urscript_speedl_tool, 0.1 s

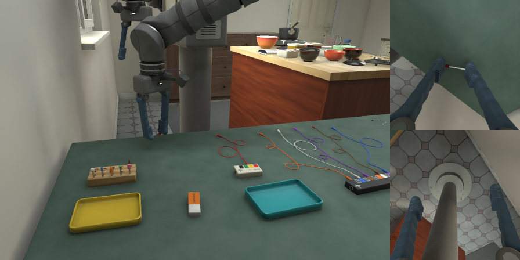R -195 125 960, 0 100 0, -96 0 27, 124. L -109 293 687, -1 100 0, -64 0 -77, 37. Camera 336, 0 39 92, 100 -1 0

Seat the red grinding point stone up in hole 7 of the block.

speedl(in_tool([0.000, 0.000, 0.000, 0.00, 0.00, 0.00]), a=5) # right
rq_move(0) # right
speedl(in_tool([0.124, 0.203, -0.005, -0.07, 0.00, 0.55]), a=5) # left
rq_move(187) # left
